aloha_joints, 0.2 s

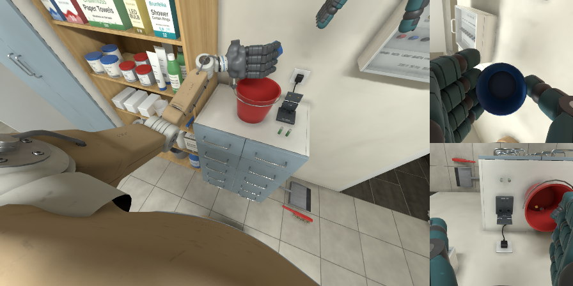R joints 115 18 0 19 -114 -83, 666 -150 490, -1 0 -100, 0 100 0, 156, tips 0 -96 181, 43 93 184, 14 93 184, -14 93 184, -43 93 184. L joints 42 17 68 -83 51 32, 769 63 322, 55 -83 7, 83 54 -18, 56, tips 0 43 180, 43 -39 183, 14 -39 183, -14 -39 183, -43 -39 183. Torso joints 661. Camera 91 28 599, 54 22 -82, 37 -93 0
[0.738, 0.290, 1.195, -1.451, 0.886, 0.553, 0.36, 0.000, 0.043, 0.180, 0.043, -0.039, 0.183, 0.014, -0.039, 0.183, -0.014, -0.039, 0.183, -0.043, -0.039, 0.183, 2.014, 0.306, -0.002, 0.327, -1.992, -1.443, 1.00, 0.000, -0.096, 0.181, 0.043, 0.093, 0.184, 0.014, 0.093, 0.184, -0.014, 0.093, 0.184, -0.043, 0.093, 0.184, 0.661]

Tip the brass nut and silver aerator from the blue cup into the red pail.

[0.739, 0.292, 1.193, -1.450, 0.888, 0.552, 0.26, 0.000, 0.033, 0.178, 0.043, -0.034, 0.182, 0.014, -0.033, 0.182, -0.014, -0.033, 0.182, -0.043, -0.034, 0.182, 2.011, 0.306, 0.000, 0.328, -1.996, -1.442, 1.00, 0.000, -0.096, 0.181, 0.043, 0.093, 0.184, 0.014, 0.093, 0.184, -0.014, 0.093, 0.184, -0.043, 0.093, 0.184, 0.661]
